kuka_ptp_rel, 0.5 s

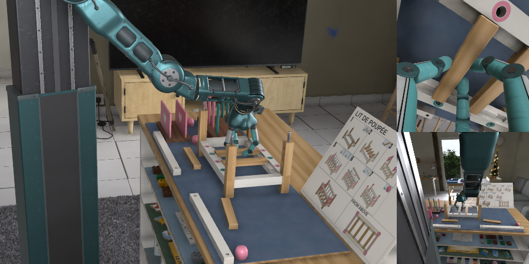R joints -74 38 46 44 -84 87, 137 504 68, -6 3 -100, 95 -31 -6, 27, tips 0 -26 152, 17 10 150, -17 10 150. Torso joints 745. Base. Camera 1488 -546 795, -78 51 -36, 54 84 4

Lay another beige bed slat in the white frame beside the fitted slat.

PTP_REL {A1 0.01, A2 0.37, A3 -1.49, A4 0.08, A5 0.79, A6 -0.78}
GRIP(30.0)
SET_thumb({thumb_x 0.0, thumb_y -9.2, thumb_z 2.2})
SET_index({index_x 9.7, index_y 5.8, index_z 3.0})
SET_middle({middle_x -9.6, middle_y 6.2, middle_z 3.3})
